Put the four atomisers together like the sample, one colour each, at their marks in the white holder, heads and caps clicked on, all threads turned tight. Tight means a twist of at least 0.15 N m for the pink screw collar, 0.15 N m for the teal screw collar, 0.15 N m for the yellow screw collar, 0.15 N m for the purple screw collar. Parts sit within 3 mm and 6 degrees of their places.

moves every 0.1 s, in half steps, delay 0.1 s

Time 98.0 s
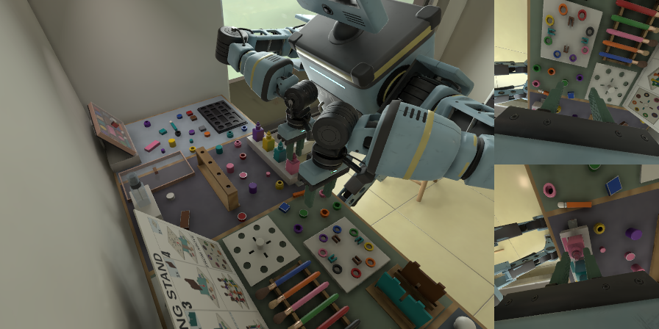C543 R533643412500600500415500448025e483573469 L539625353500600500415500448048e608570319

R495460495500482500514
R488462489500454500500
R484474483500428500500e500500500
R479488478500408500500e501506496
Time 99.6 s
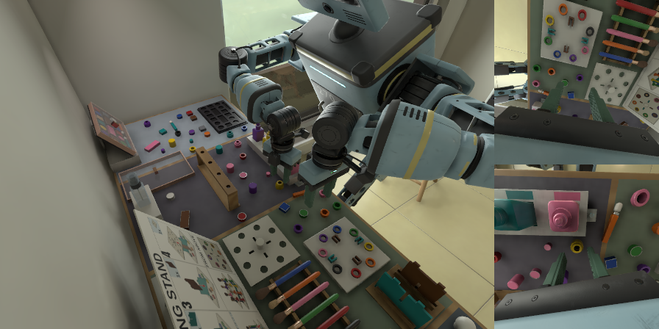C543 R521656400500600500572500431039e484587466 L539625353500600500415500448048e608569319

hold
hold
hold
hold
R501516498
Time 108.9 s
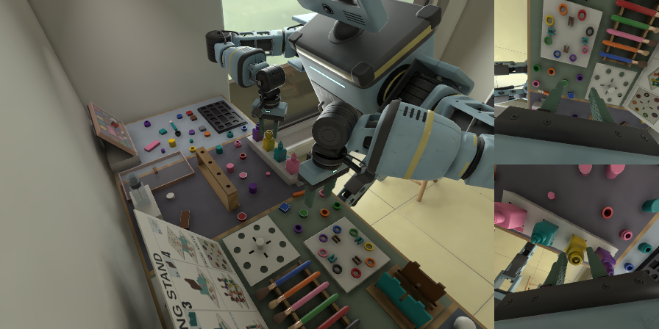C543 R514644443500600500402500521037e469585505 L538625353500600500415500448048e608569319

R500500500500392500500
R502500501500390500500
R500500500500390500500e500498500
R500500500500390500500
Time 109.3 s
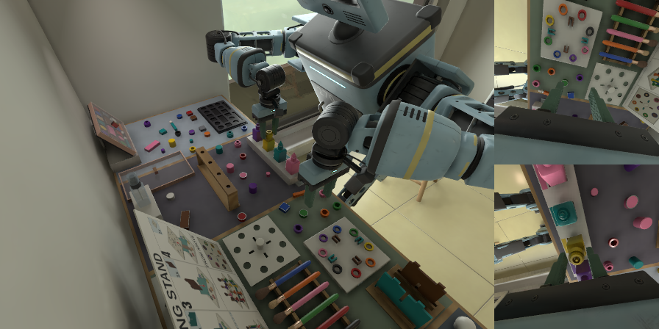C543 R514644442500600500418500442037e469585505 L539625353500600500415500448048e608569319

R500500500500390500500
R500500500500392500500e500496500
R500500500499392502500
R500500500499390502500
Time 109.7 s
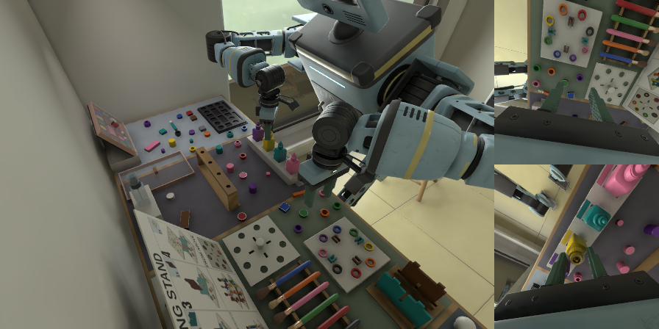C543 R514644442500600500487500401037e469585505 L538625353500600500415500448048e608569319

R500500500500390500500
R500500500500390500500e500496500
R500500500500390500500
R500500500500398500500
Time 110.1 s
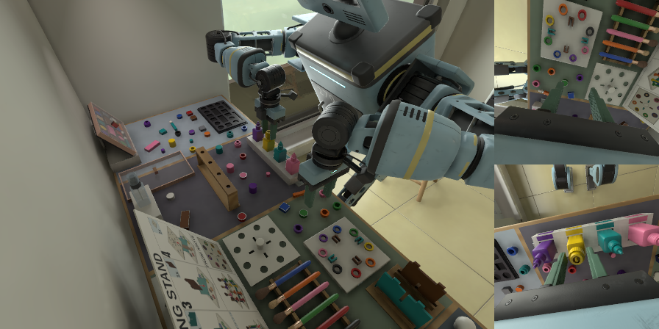C543 R514644442500600500564500423037e469584505 L538625353500600500415500448048e608569319

R500500500500438500500
R500500500500478500483
hold
hold
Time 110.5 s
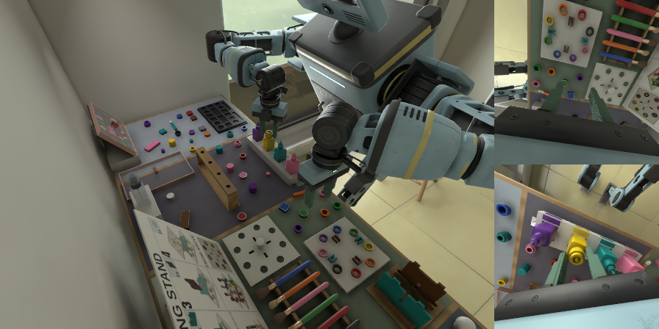C543 R514644442500600500593500462028e469585505 L538625353500600500415500448048e608569319

hold
R500500500500508500500
R500500500500546500500e500494500
R500502500500586500490
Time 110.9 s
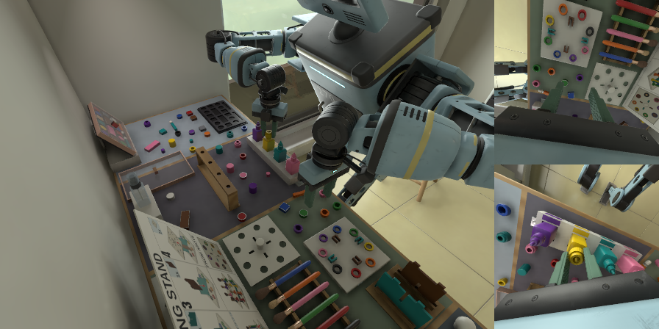C543 R514644442500600500592500460027e469585505 L538625353500600500415500448048e608569319

R500502500500606500500
R500502500500610500500
R500502500500608500500e500498500
R500502500500608500500
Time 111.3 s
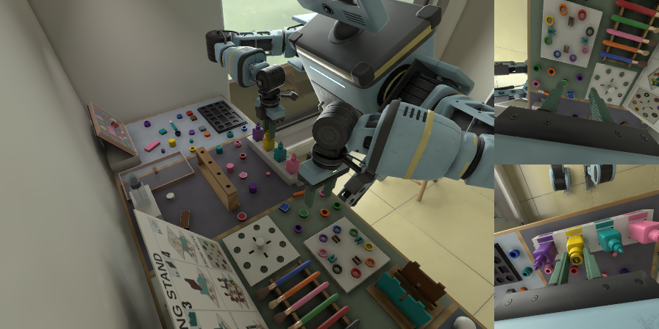C543 R514644442500600500542500409026e469585505 L539625353500600500415500448048e608569319

R500502500500610500500
R500502500500610500500
R500502500500610500500e500500500
R500502500500610500500
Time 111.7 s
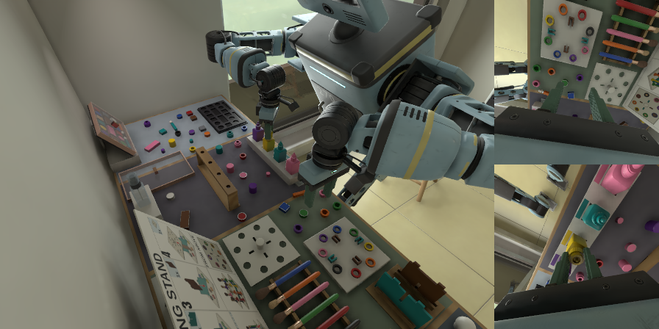C543 R514644443500600500463500407026e469585505 L539625353500600500415500448048e608569319

R500502500500608500500
R498502499500610500500e499500502
R498502499500610500500
R500502500500610500500
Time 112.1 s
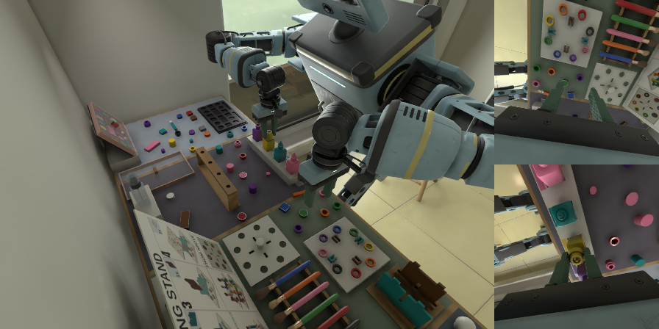C543 R514644443500600500407500464026e469585505 L539625353500600500415500448048e608569319

R500502500500610500500
R500502500500608500500e500500500
R500502500500610500500
R500502500500610500500
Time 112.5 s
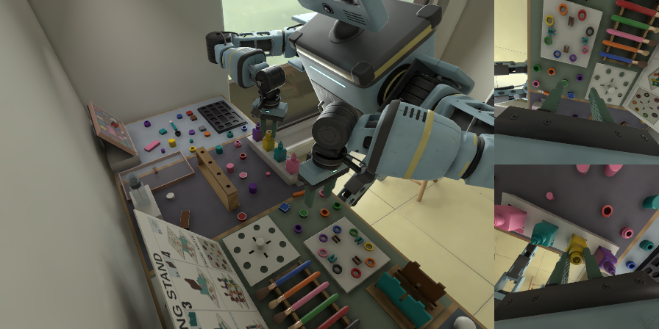C543 R514644443500600500410500544026e469586505 L538625353500600500415500448048e608569319

R498502499500610500500
R500504500500610500500e500500500
R500504500500610500500
R500504500500610500500
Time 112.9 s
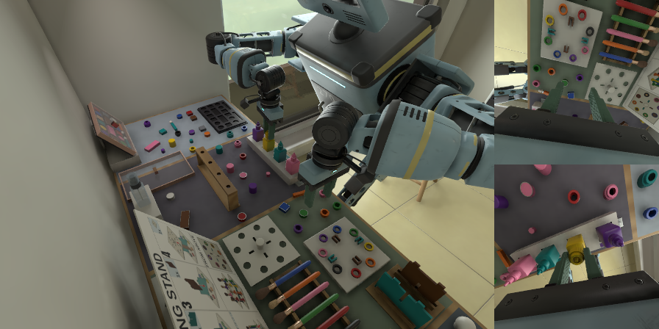C543 R514644443500600500481500598026e469586505 L539625353500600500415500448048e608569319

R500504500500610500500
R500504500500602500500e500500500
R500504500500564500500
hold
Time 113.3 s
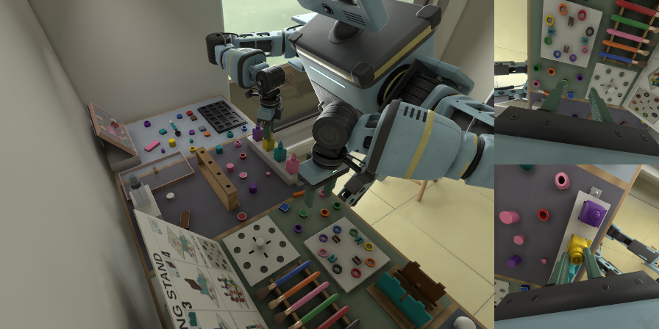C543 R514644443500600500549500587026e469587505 L539625353500600500415500448048e608569319

hold
hold
R500504500500500500510
hold
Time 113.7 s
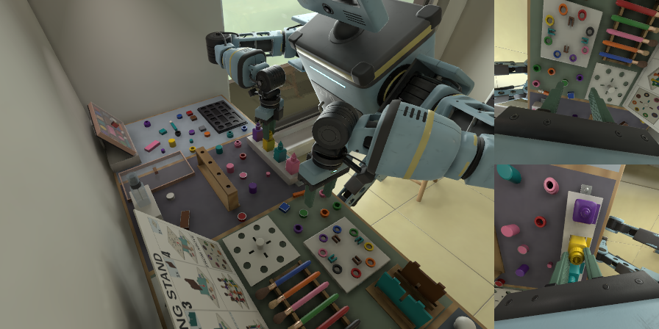C543 R514645443500600500557500582026e469587505 L539625353500600500415500448048e608569319

hold
hold
R500498500500474500500
R500498500500430500500
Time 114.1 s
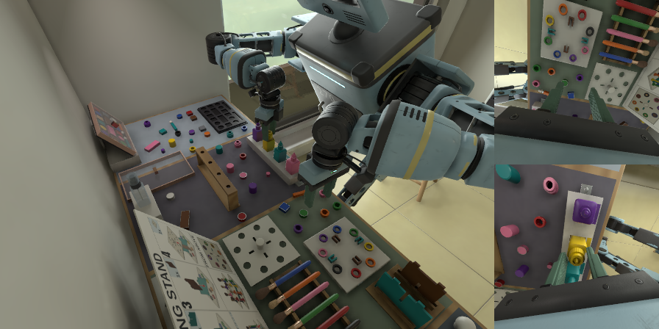C543 R514645443500600500556500583036e469587505 L539625353500600500415500448048e608569319

R498500499500402500500
R498500499500392500500e500494500
R500500500500390500500
R502500501500390500500
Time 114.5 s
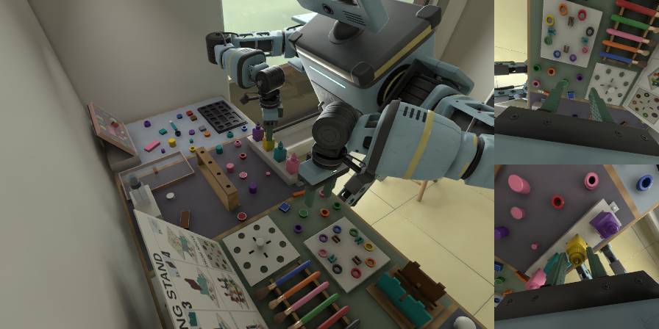C543 R514645442500600500486500599036e469587506 L538625353500600500415500448048e608569319

R501500498500390500500e501496498
R501500498500390500500
R500500500499390502500
R500500500500392500500
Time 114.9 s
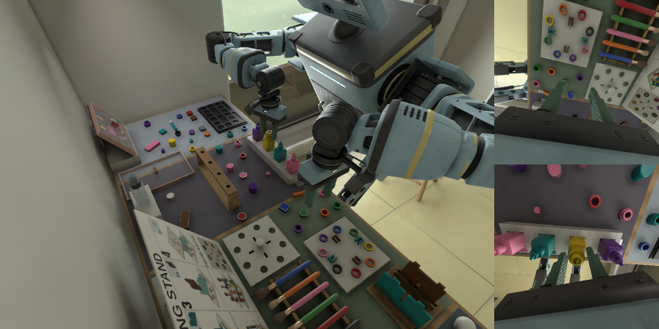C543 R514645442500600500418500558036e469586505 L539625353500600500415500448048e608569319

R500498500500390500500e501494498
R500500500500390500500
R500500500500390500500
R500500500500392500500e500494500
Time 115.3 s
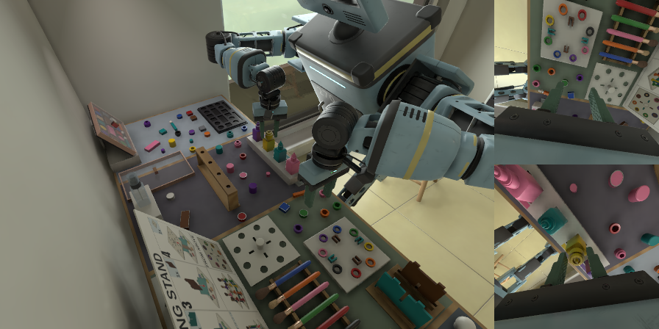C543 R514645442500600500402500479036e469586505 L539625353500600500415500448048e608569319

R500500500500390500500
R500500500500390500500
R500500500500390500500
R500500500500390500500e501494498
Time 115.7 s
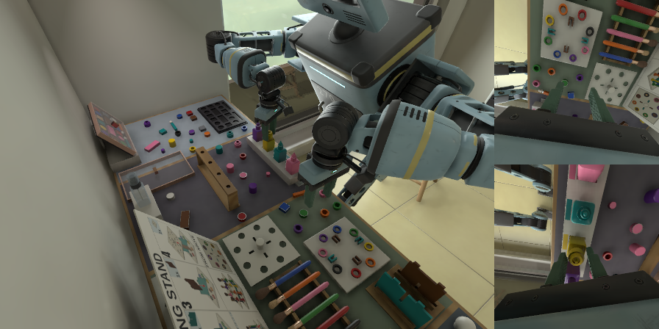C543 R514645442500600500449500414036e469585505 L539625353500600500415500448048e608569319

R500500500500392500500
R500500500500390500500
R500500500498390499500e502496501
R500500500498390499500
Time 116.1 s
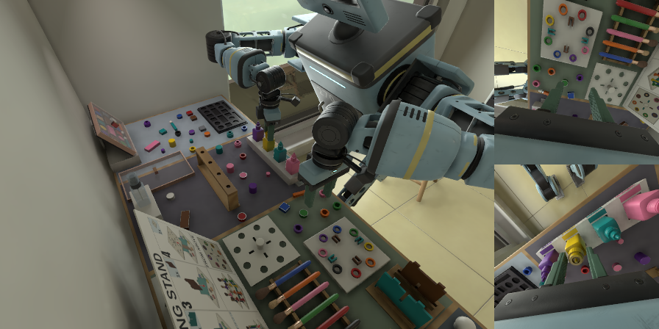C543 R514645442500600500529500404036e469585505 L539625353500600500415500448048e608569319

R500500500500390500500
R500500500500390500500
R500500500500416500500
R499500502500458500500
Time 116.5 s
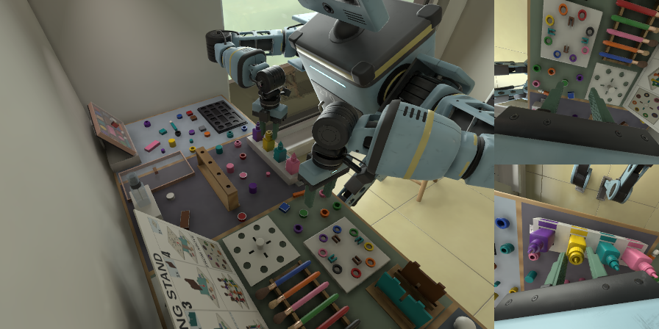C543 R514645442500600500589500454036e469585505 L539625353500600500415500448048e608569319

R500500500500490500483e501492498
hold
hold
hold
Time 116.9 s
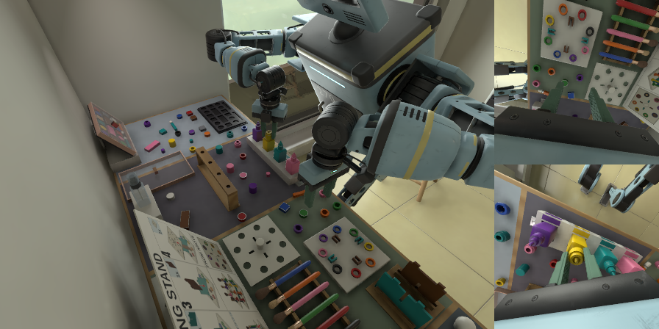C543 R514645442500600500593500463026e469584505 L538625353500600500415500448048e608569319

R500500500500524500500
R500500500500568500500
R500500500500598500490
R500500500500608500500
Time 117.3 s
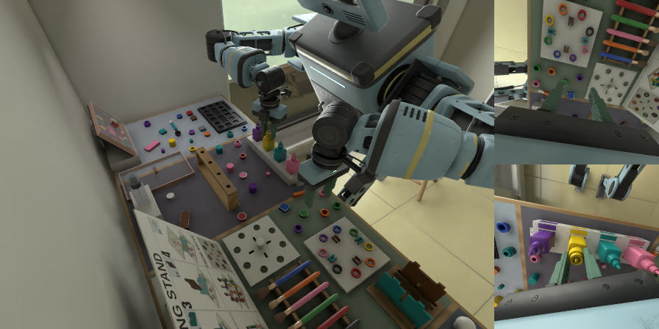C543 R514645442500600500576500435026e469584505 L538625353500600500415500448048e608569319

R500500500500610500500e499498502
R500502500500610500500
R500502500500610500500
R500502500500610500500
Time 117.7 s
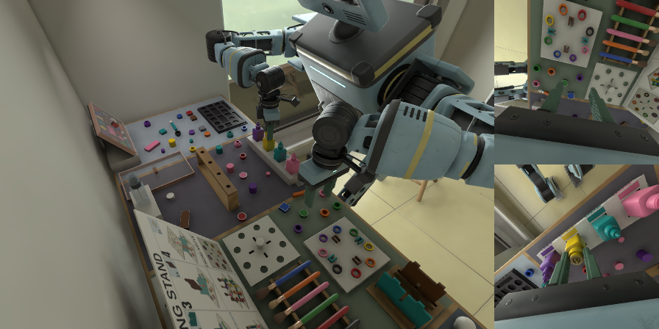C543 R514645443500600500504500400026e469585505 L539625353500600500415500448048e608569319

R501502498500608500500e501498496
R501502498500608500500
R501502498500610500500
R500502500500610500500
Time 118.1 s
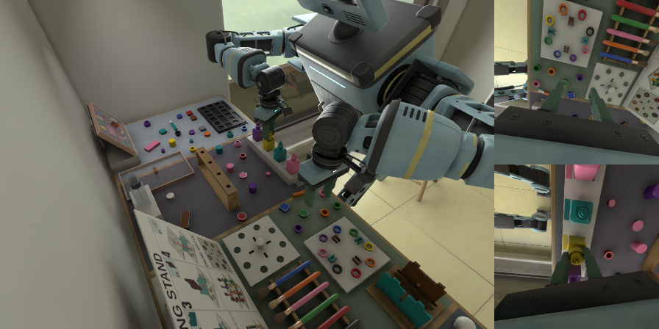C543 R514645443500600500430500429026e469585505 L539625353500600500415500448048e608570319

R500502500498610499500e502502501
R501502498498608499500
R501502498500610500500
R501502498500610500500
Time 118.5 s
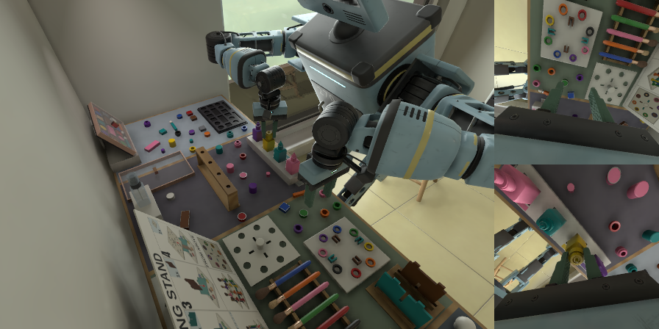C543 R514645443500600500400500503026e469586505 L539625353500600500415500448048e608569319

R498502499500610500500e499500502
R498502499500610500500
R498502499500610500500
R500502500500610500500
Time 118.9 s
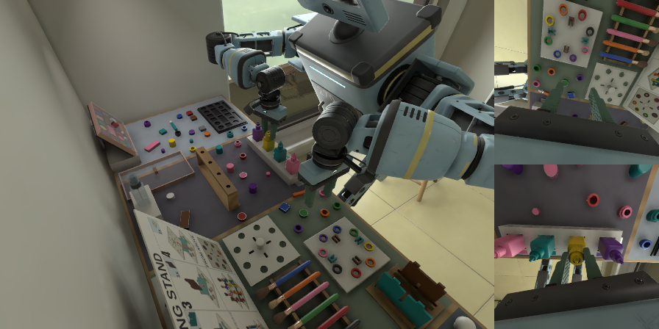C543 R514645442500600500435500576026e469586505 L539625353500600500415500448048e608569319

R500502500500610500500e499500502
R500502500499610502500
R498502499499608502500
R498502499500610500500
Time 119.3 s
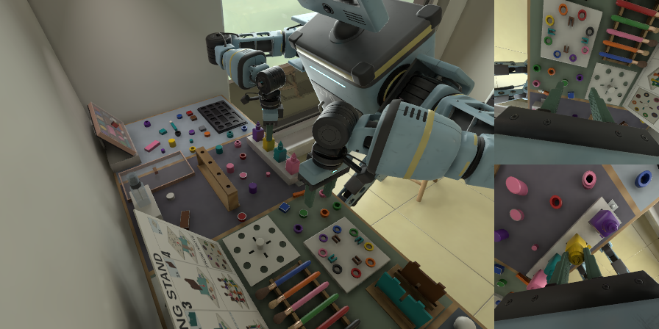C543 R514645442500600500511500599026e469587505 L539625353500600500415500448048e608569319

R498502499500586500500
R500502500500542500500
hold
hold
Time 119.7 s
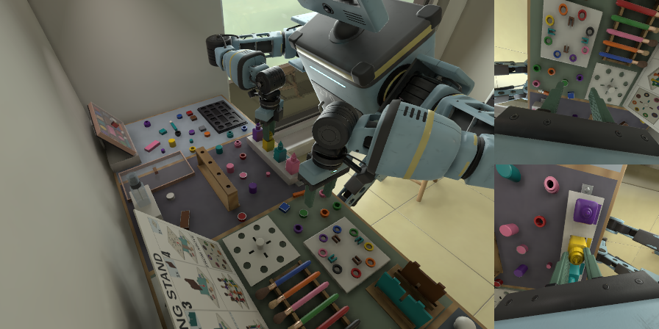C543 R514645442500600500557500582026e469589505 L539625353500600500415500448048e608569319

R500502500500500500511
hold
hold
hold
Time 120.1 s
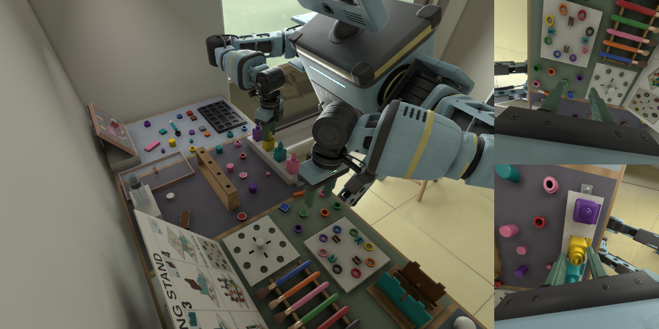C543 R514646442500600500557500582037e469589505 L538625353500600500415500448048e608569319

R500500500500492500500e500492500
R500500500500454500500e501490498
R500500500500412500500
R500500500500394500500
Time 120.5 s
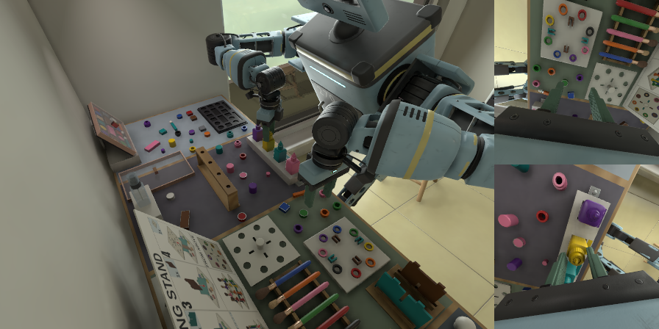C543 R514646442500600500536500593037e469588505 L539625353500600500415500448048e608569319

R500500500500392500500e500494500
R500500500500390500500
R500500500500390500500
R500500500500390500500
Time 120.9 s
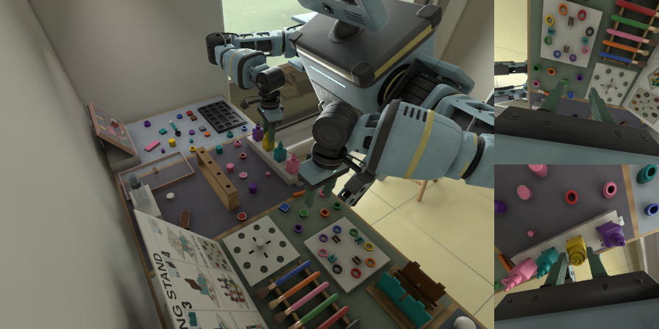C543 R514646442500600500456500590037e469587505 L539625353500600500415500448048e608569319

R500498500500392500500e500492500
R500498500500392500500
R500500500500390500500
R500500500500390500500
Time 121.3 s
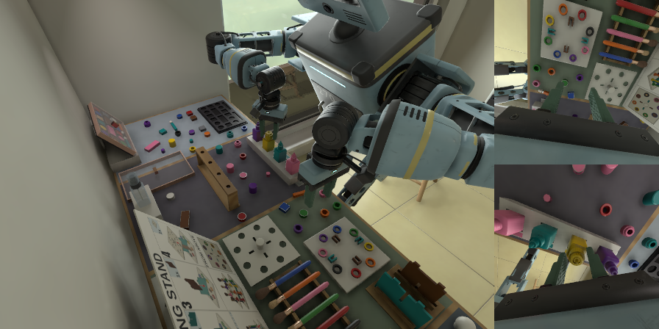C543 R514645442500600500404500529037e469586505 L539625353500600500415500448048e608569319

R500500500500392500500e501492498
R500500500500392500500
R500500500500390500500
R500500500500390500500
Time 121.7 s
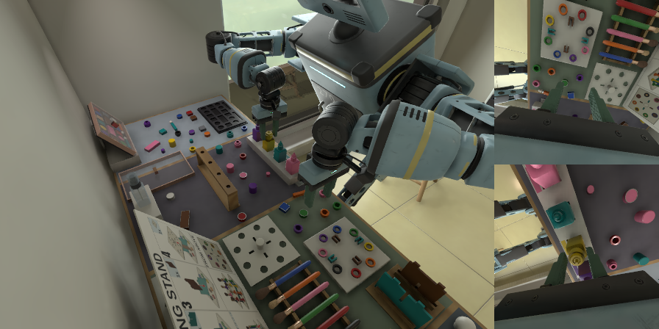C543 R514645442500600500414500450037e469586505 L539625353500600500415500448048e608569319

R500500500500392500500e501494498
R500500500500392500500
R500500500500392500500
R500500500500390500500e501496498
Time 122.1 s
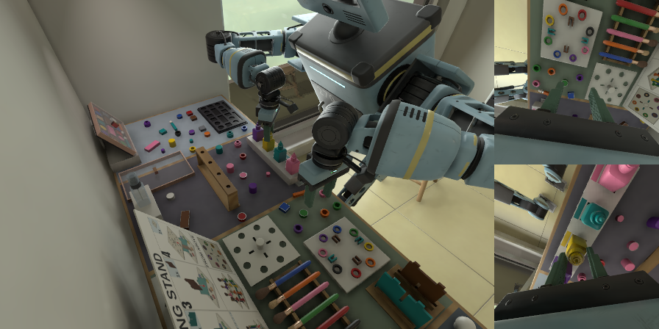C543 R514645442500600500488500401037e469586505 L539625353500600500415500448048e608569319

R500500500500390500500
R500500500498390499500
R500500500498392499500e502496501
R500500500500392500500
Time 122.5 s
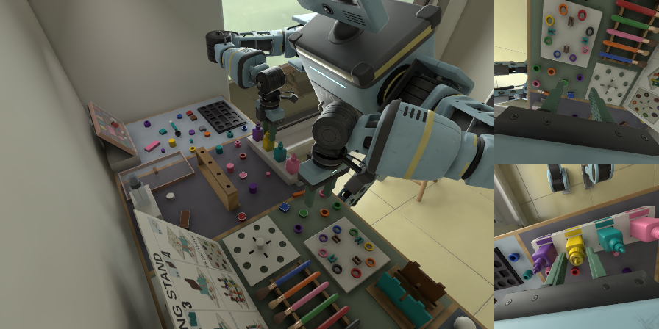C543 R514645442500600500557500418037e469585505 L539625353500600500415500448048e608569319

R500500500499400502500
R500502500500436500500
R500500500500476500480
hold
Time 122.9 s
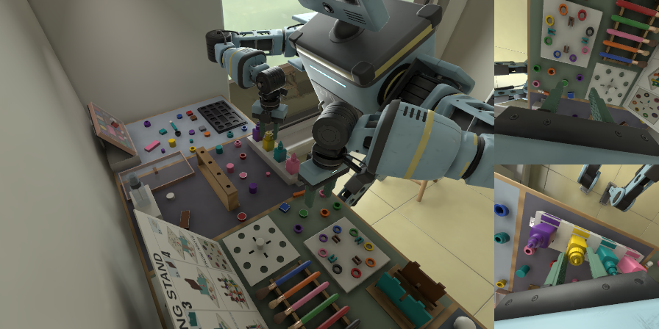C543 R514646442500600500593500463036e469585505 L539625353500600500415500448048e608569319

hold
hold
R500500500500508500500
R500500500500546500500e501496498
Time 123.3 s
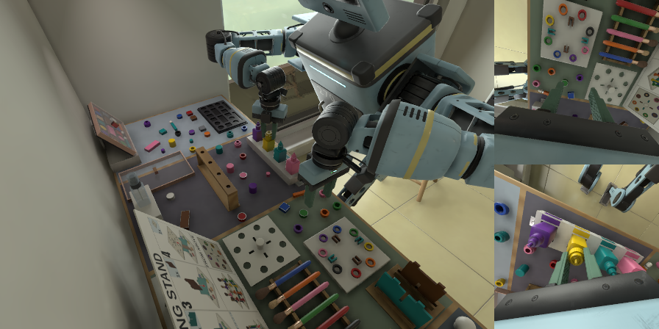C543 R514646442500600500593500462026e469585505 L539625353500600500415500448048e608569319

R500500500500586500500
R500500500500606500500
R500500500500610500500e500500500
R500500500500610500500
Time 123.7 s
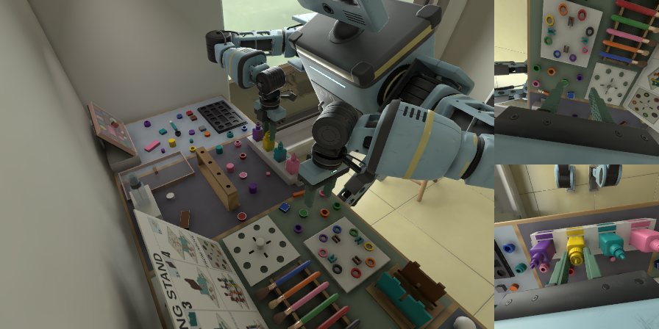C543 R514646442500600500552500415026e469585505 L538625353500600500415500448048e608569319

R500500500500608500500
R500500500500610500500
R500500500500610500500e500500500
R500500500500610500500
